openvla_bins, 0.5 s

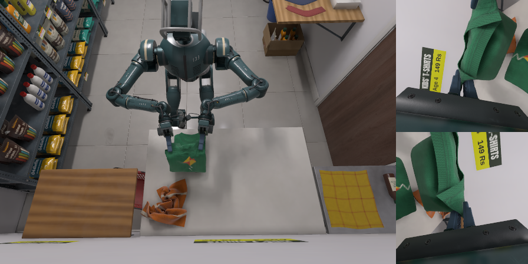R -132 83 1002, 18 96 -22, 1 -23 -97, 7. L 13 74 997, -15 96 -22, 5 23 97, 8. Base. Camera 1182, -2 -40 -92

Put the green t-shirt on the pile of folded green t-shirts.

129 134 158 137 126 128 12 129 134 159 135 128 128 15 128 128 128
